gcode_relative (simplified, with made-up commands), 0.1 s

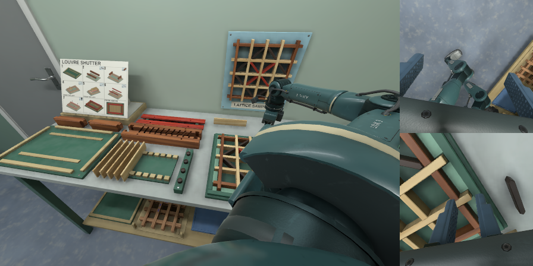R 206 -680 73, 0 1 -100, 18 -98 -1, 26. L 309 387 147, 0 0 -100, 72 -69 0, 110. Base. Head -50 38. Camera 85 -66 494, 51 -60 -62, -77 -64 0

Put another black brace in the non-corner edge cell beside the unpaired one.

T1 G91 G1 X-3.1 Y-19.5 Z-0.7 A-0.1 B0.3 C3.6 S25.7
